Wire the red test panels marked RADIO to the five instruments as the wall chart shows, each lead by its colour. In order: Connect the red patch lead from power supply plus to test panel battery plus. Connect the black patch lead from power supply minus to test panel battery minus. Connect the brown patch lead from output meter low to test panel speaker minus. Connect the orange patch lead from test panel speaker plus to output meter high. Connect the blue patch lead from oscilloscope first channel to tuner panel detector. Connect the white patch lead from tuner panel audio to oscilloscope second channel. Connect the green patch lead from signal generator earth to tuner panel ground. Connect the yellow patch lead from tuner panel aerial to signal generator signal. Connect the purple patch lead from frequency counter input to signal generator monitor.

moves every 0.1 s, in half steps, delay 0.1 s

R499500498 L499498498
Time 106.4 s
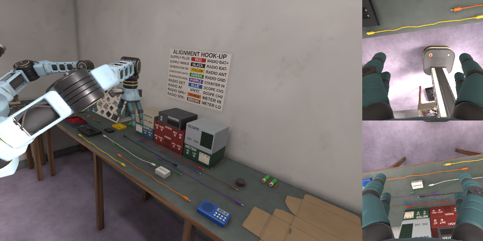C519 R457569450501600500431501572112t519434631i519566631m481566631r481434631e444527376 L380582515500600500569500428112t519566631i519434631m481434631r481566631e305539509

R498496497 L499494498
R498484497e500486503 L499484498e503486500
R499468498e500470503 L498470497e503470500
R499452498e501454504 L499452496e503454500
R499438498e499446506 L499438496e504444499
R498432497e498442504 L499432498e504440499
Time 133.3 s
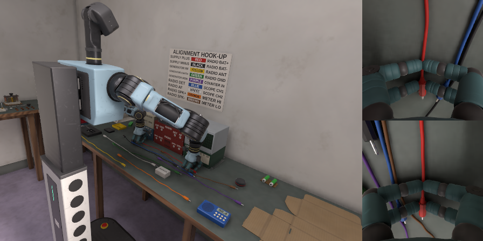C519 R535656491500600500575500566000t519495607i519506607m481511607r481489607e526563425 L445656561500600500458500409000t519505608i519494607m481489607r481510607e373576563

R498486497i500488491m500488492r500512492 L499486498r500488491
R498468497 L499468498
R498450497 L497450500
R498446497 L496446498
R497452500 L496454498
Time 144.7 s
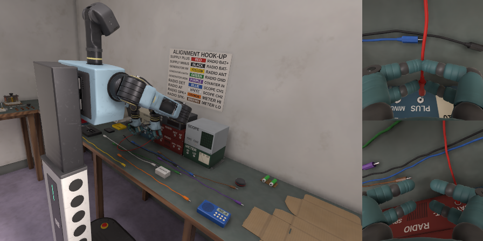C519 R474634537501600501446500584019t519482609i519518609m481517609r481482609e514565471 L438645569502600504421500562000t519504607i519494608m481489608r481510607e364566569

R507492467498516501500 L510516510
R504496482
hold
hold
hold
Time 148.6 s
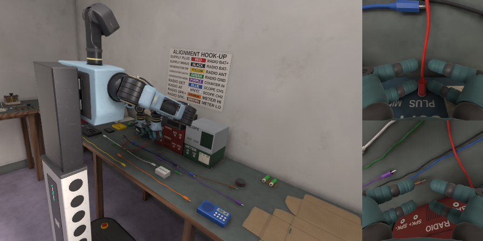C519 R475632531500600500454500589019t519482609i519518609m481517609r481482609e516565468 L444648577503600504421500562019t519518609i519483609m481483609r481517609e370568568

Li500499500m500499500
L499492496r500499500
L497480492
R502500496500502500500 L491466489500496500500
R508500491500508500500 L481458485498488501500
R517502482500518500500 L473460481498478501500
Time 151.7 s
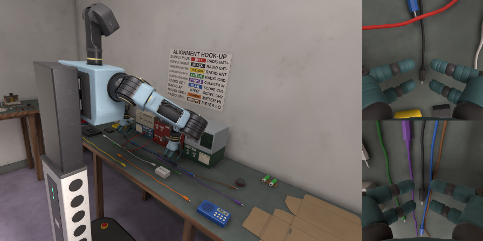C519 R507648503499600500562500579019t519482609i519518609m481517609r481482609e525566433 L417648574500600500422500437020t519518609i519482609m481482609r481518609e346566565

hold
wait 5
R491498489
R484498479
R478498469499500498500
R476500466
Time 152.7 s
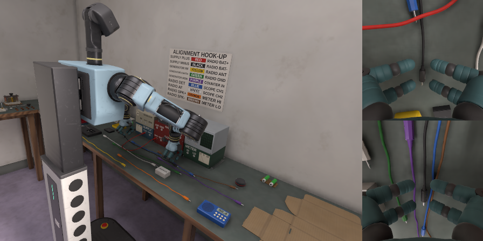C519 R505648500500600500561500579019t519482609i519518609m481517609r481482609e525565431 L417648574500600500422500437020t519518609i519482609m481482609r481518609e346566565

R477500467
R481500472
hold
hold
hold
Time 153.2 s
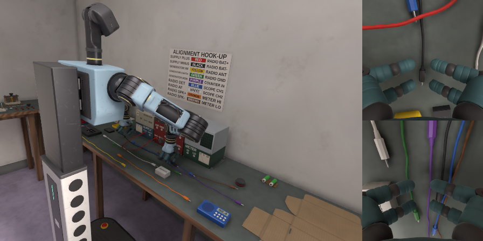C519 R502648495500600500562500579019t519482609i519518609m481517609r481482609e525565428 L417648574500600500422500437020t519518609i519482609m481482609r481518609e346566565

hold
L500512497499500498500
L500524497499502498500
L500536497
L499540498
L499538498
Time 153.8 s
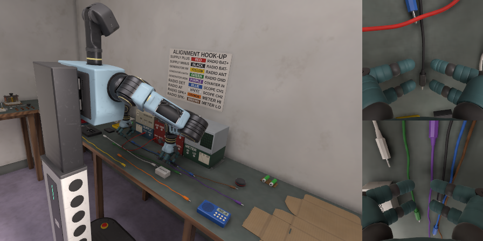C519 R502648495500600500562500579019t519482609i519518609m481517609r481482609e525565428 L417653573500600500422500438020t519518609i519482609m481482609r481518609e347568564

L498528497
L499516498
hold
Lm500500501
hold
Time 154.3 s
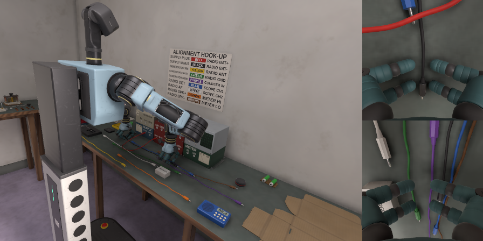C519 R502648495500600500562500579019t519482609i519518609m481517609r481482609e525565428 L417656573500600500422500438019t519517608i519482608m481482608r481517608e348569564

L499510498i500500501
hold
Lt500496501i500504501m500504501r500496501
hold
Lt500496501i500504501m500504501
Lt500496501i500504501m500504501r500496501
Lt500496501i500504501m500504501r500496501
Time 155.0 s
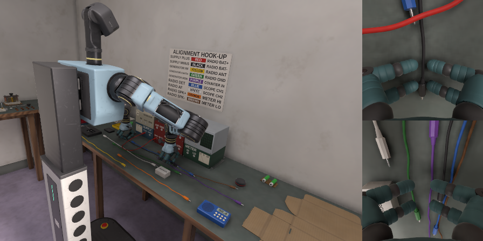C519 R502648495500600500562500579019t519482609i519518609m481517609r481482609e525565428 L417656573501600500422500438008t519512608i519488608m481487608r481513608e348569564

Lt500496501i500504501m500499501r500501501
Lt500496501i500504501
Lt500496501i500504501
Lt500496501i500504501
Lt500496501i500504501
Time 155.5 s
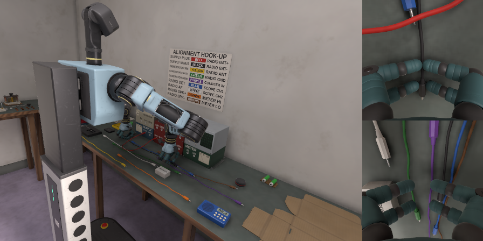C519 R502648495500600500562500579019t519482609i519518609m481517609r481482609e525565428 L417656573501600500422500438000t519507608i519492608m481487608r481513608e348569564

Lt500499500i500502499m500502500r500498500
Lt500496497i500508495m500508496r500492496
Lt500493493i500513490m500513491r500487491
Lt500492493i500514489m500514490r500487490
L497500500i500513490r500488491
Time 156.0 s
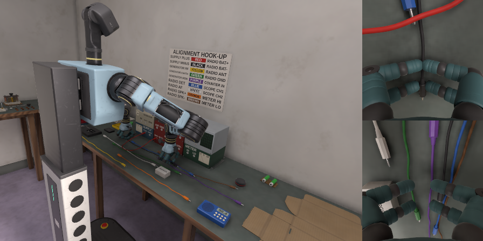C519 R502648495500600500562500579019t519482609i519518609m481517609r481482609e525565428 L417656573501600500422500438000t519506607i519494607m481489607r481511607e348569564

L497486500m500512492r500488492
L497470500
L499452498
L498446497
L498452497
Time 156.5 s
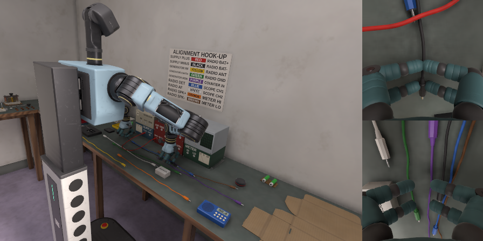C519 R502648495500600500562500579019t519482609i519518609m481517609r481482609e525565428 L417650573501600500422500438000t519506607i519494607m481489607r481511607e346567564

L499466498
R499500498 L500482500
hold
hold
L499498498
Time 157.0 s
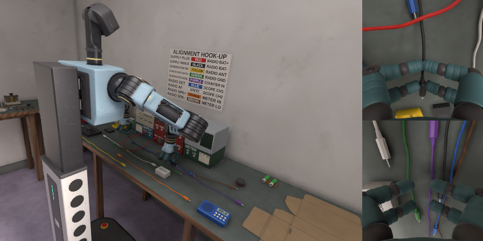C519 R502648495500600500562500579019t519482609i519518609m481517609r481482609e525565428 L417646573500600500422500438000t519506607i519494607m481489607r481511607e345565565

hold
R497498500 L498498497
R489492509500498500500 L489496493500494500500
R477484520 L479494486500488500500
R463472534500496500500 L463490478500478500500
R449464545 L450486471500472500500
R436454557500494500500e494512568 L434484467500464500500
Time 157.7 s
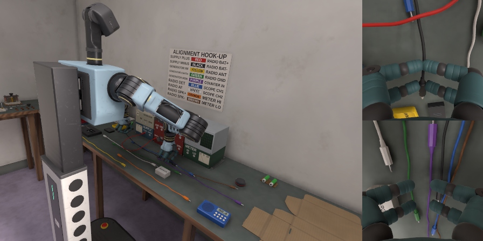C519 R498645499500600500560500580019t519482609i519518609m481517609r481482609e525567432 L413645571500600500427500432000t519506607i519494607m481489607r481511607e340563563

R426450568500494500500e489512584 L422482472500462500500
R422456573502494499500 L407484494500466500500
R421470571502494499500 L395488521498474501500
R429484565500494500500 L388492548498482501500
R434492559 L387494563
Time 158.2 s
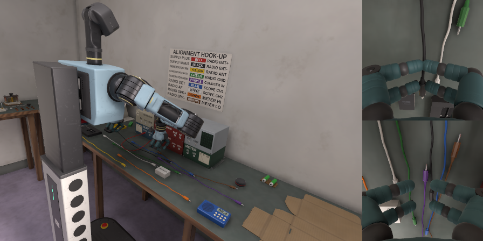C519 R483637513501600500557500582019t519482609i519518609m481517609r481482609e521570450 L395642570501600500445500417000t519505607i519494607m481489607r481511607e326551558

R440504554501496502500 L391496569501494502500
R445516550503496500500 L399496566501496502500
R457538539503496500500 L427496549
R470556526 L456496529
R484560512 L485498507
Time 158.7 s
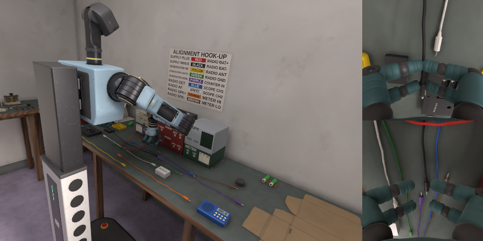C519 R470641525500600499555500584019t519482609i519518609m481517609r481482609e513575462 L374641583500600500448500414000t519505607i519494607m481489607r481511607e319541554

R495550504e486512508 L500498497
R500532497
hold
hold
hold
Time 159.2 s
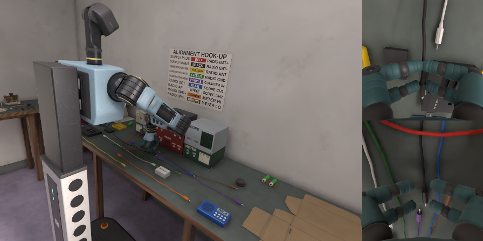C519 R470648526500600500554500584019t519482609i519518609m481517609r481482609e511577463 L374641583500600500448500414000t519505607i519494607m481489607r481511607e319542554

hold
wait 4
R504510499500496500500
R507524499500492500500
R508536501500492500500
R507540499500494500500
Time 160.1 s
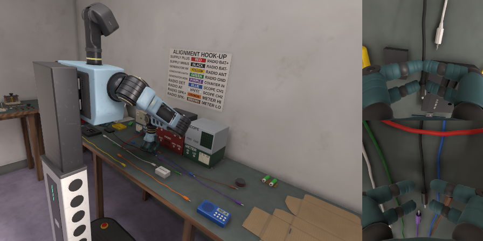C519 R471651526500600500552500586019t519482609i519518609m481517609r481482609e510577463 L374641583500600500448500414000t519505607i519494607m481489607r481511607e319542554

R503536498
R502530496
hold
R499514496
Rt500500501m500501501
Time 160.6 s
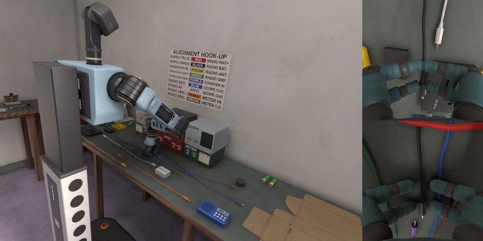C519 R471656526500600500551500586019t519483608i519517608m481517608r481483608e509579463 L374641583500600500448500414000t519505607i519494607m481489607r481511607e319542554

hold
R500512497
Rt500499502i500500502m500501502r500499502
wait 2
Ri500501503m500502503
Rt500499503r500499503
hold
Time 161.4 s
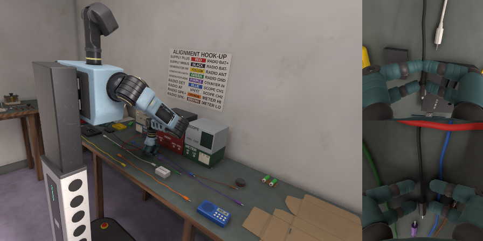C519 R471655526500600500551500586018t519483609i519517609m481517608r481483609e509579463 L374641583500600500448500414000t519505607i519494607m481489607r481511607e320542554

hold
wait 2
Rt500505501i500495501m500496501r500505501
Rt500505500r500505500
Rt500505500i500495500m500495500
Rt500505500i500495500m500495500r500505500
